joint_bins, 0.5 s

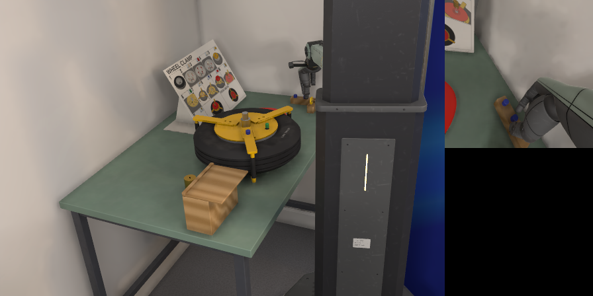R joints -16 28 55 -3 -47 4, 732 202 791, 0 0 -100, 97 23 0, 13, tips 19 33 149, 20 79 150, 8 52 89, -13 48 79. Torso joints 723. Base. Camera -1329 93 1647, 86 21 -47, 19 -98 -8

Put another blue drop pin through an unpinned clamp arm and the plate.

128 129 122 128 132 128 2 128 134 128 128 126 128 128 128 128 128 128 128 128 128 128 128
